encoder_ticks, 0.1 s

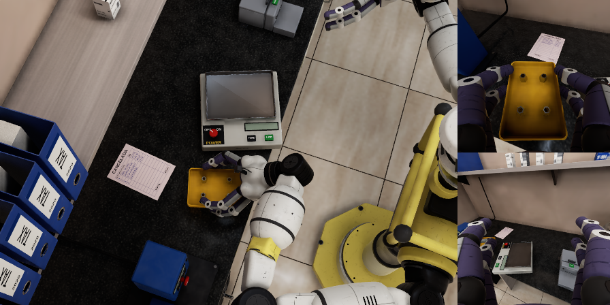R joints 65 57 -2 129 -104 85 -59, 628 -406 514, 88 42 -22, 42 -91 -4, 202, tips 29 -117 235, 29 116 235, -29 116 235, -29 -116 235. L joints 104 31 -100 123 -133 102 19, 760 219 106, 76 29 -58, 36 -93 0, 98, tips 29 62 234, 29 -62 234, -29 -80 234, -29 78 235. Torso joints 506. Camera 480 778 2077, 13 -33 -93, -92 -40 1
2791,2696,2023,3520,867,3019,1375,202,29,-117,235,29,116,235,-29,116,235,-29,-116,235,3231,2400,911,3442,537,3206,2268,98,29,62,234,29,-62,234,-29,-80,234,-29,78,235,506

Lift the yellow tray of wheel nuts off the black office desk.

2790,2696,2023,3521,866,3019,1375,202,29,-117,235,29,116,235,-29,116,235,-29,-116,235,3256,2401,925,3437,565,3208,2254,98,29,61,234,29,-61,234,-29,-13,222,-29,13,222,507
